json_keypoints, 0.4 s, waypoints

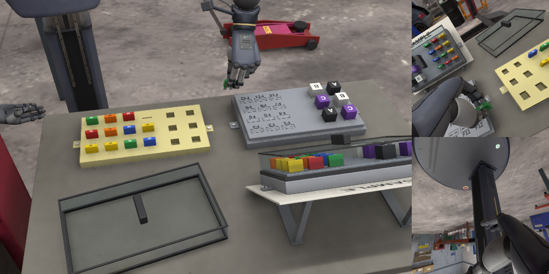R 60 -171 684, 5 98 20, -58 19 -80, 96, tips 15 -12 123, 21 106 124, 4 106 125, -13 107 122, -28 104 102. L 454 410 981, -14 -16 -98, -99 12 12, 4, tips 15 -38 124, 23 -58 125, 5 -57 125, -10 -42 56, -22 -41 51. Base. Camera 1305 79 1666, -68 21 -70, 29 96 0
{"right": {"points": [54.0, -288.5, 659.8, 93.2, -182.2, 729.9, 26.5, -160.0, 637.6], "thumb": [15.0, -12.0, 123.1], "index": [21.1, 105.7, 124.2], "middle": [4.0, 106.3, 125.3], "ring": [-12.5, 106.7, 121.6], "little": [-28.2, 104.4, 102.2]}, "left": {"points": [470.8, 428.7, 1098.3, 442.2, 411.1, 982.4, 466.0, 408.1, 979.5], "thumb": [14.7, -38.1, 123.9], "index": [22.8, -57.6, 124.8], "middle": [5.5, -56.9, 124.7], "ring": [-10.3, -42.1, 56.1], "little": [-21.7, -40.8, 51.4]}, "base": [0.0, 0.0, 0.000]}

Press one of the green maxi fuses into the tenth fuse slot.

{"right": {"points": [54.0, -288.6, 659.5, 93.2, -182.3, 729.7, 26.5, -160.1, 637.4]}, "left": {"points": [462.8, 518.5, 1092.9, 456.5, 517.8, 972.7, 476.3, 515.6, 973.3], "thumb": [17.3, -60.8, 114.8], "index": [21.2, -46.6, 120.4], "middle": [5.2, -46.1, 119.3], "ring": [-10.2, -43.5, 55.5], "little": [-21.5, -41.4, 50.7]}}
